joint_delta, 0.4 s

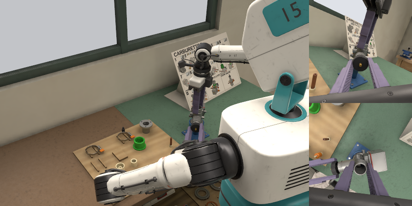R joints 103 6 -105 63 -73 84 -165, 546 -24 141, 0 1 -100, 62 -78 0, 34. L joints 43 44 -97 120 -61 -55 -47, 468 21 101, 85 -53 1, -48 -77 43, 41. Torso joints 388. Base. Camera -437 557 914, 78 -30 -55, -36 -93 1

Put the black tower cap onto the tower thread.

R501499499500498501501466 L506488506486512507498490 B500500500
